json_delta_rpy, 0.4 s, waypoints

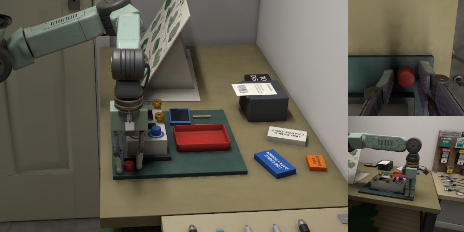R 415 -457 35, 0 0 -100, -91 41 0, 33. Camera -84 -1502 767, 45 76 -47, 87 -50 2

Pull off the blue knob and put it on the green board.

{"arm": {"position": {"x": 10.6, "y": 3.9, "z": 68.6}}}
